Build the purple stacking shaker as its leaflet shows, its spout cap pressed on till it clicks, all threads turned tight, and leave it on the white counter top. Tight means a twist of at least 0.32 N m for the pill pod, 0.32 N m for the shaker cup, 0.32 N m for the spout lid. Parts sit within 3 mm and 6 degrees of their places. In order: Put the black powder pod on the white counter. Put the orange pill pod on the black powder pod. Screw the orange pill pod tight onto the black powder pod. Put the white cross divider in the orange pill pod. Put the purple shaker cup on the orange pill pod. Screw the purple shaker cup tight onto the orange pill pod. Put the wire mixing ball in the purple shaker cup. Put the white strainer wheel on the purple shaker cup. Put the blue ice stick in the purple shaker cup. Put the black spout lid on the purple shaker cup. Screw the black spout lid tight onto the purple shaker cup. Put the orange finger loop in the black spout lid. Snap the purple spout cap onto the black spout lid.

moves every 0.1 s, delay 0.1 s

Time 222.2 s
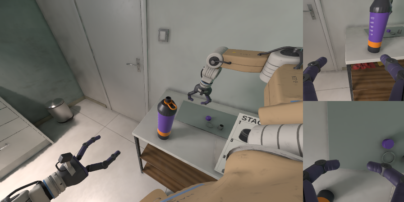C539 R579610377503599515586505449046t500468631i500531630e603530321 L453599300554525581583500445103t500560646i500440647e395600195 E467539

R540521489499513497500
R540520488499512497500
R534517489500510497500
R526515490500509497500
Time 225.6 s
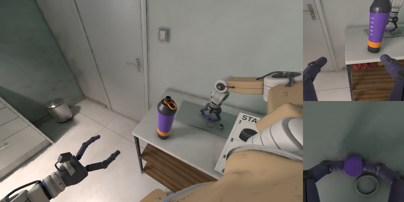C539 R602640371513599512570500429027t500478629i500521629e607543318 L453599300554525581583500445103t500560646i500440647e394600195 E467539

R500488498t500514493i500478489
R500483498
R500477499
R500476499
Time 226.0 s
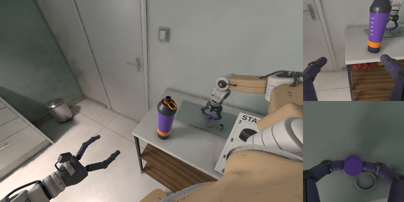C539 R602634371512599512570500429027t500478630i500521630e609542317 L453599300554525581583500445103t500560646i500440647e394600195 E467539

R500480499
R500487498
R499493498
hold
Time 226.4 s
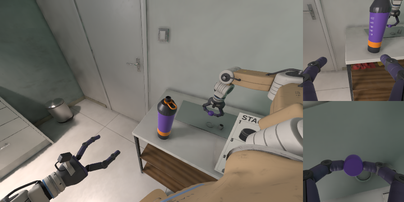C539 R602627371512599512570500429027t500478630i500521630e610541316 L453599300554525581583500445103t500560646i500440647e394600195 E467539

R499498499
hold
hold
hold
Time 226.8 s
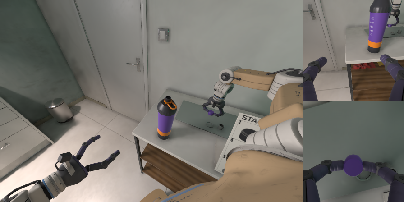C539 R602627371512599512570500429027t500478630i500521630e610541316 L453599300554525581583500445103t500560646i500440647e394600195 E467539

R495494500501499500500
R488489503501498501500
R479481507502496502500
R470474511502494503500
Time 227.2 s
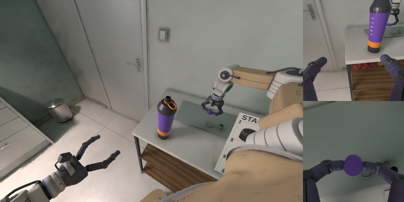C539 R597623373511598514572502431027t500478630i500521630e609540317 L453599300554525581583500445103t500560646i500440647e394600195 E467539

R464469512502492503500
R461467513503491503500
R461465512503491503500
R461464510503490503500e482478512
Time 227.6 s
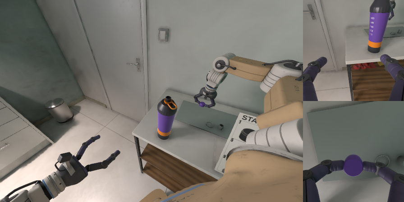C539 R581610380504598519580508441027t500478630i500521630e603535321 L453599300554525581583500445103t500560646i500440647e394600195 E467539

R462464509503489503500e482473510
R462463508503489503500e482474508
R463464505503488502500e482475506
R464462504503487502500e481474505
